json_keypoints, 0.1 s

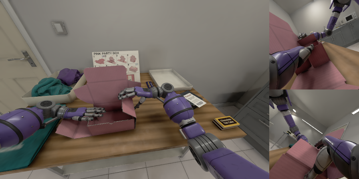R 543 -24 118, -2 76 -64, -2 64 77, 96, tips 16 -10 122, 21 106 124, 4 106 125, -13 107 121. L 513 191 13, -14 -49 -86, -10 87 -48, 26, tips 51 -105 75, 26 -139 102, 5 -153 102, -17 -146 97. Base. Camera 189 -12 463, 80 -11 -59, -13 -99 0
{"right": {"points": [546.0, -115.3, 195.5, 544.1, -60.9, 73.9, 541.9, 13.8, 162.6], "thumb": [15.9, -10.3, 121.9], "index": [20.7, 105.9, 123.9], "middle": [4.1, 106.5, 125.5], "ring": [-12.6, 106.6, 121.4]}, "left": {"points": [529.5, 250.2, 115.6, 510.9, 211.2, 1.3, 515.6, 170.9, 23.7], "thumb": [50.9, -104.9, 74.7], "index": [26.2, -139.1, 102.3], "middle": [4.7, -153.4, 102.0], "ring": [-17.5, -145.6, 96.8]}, "base": [0.0, 0.0, 0.000]}

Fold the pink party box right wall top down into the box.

{"right": {"points": [547.8, -113.9, 194.2, 546.0, -59.4, 72.5, 543.7, 15.2, 161.3], "thumb": [13.5, -7.7, 122.1], "index": [20.7, 106.7, 124.2], "middle": [4.2, 106.7, 125.5], "ring": [-12.6, 107.0, 121.4]}, "left": {"points": [529.1, 248.1, 101.7, 507.3, 213.7, -13.8, 512.8, 170.6, 8.3], "thumb": [50.4, -103.1, 77.6], "index": [26.4, -143.9, 96.3], "middle": [4.4, -153.3, 102.3], "ring": [-19.8, -137.6, 105.1]}, "base": [0.0, 0.1, 0.000]}
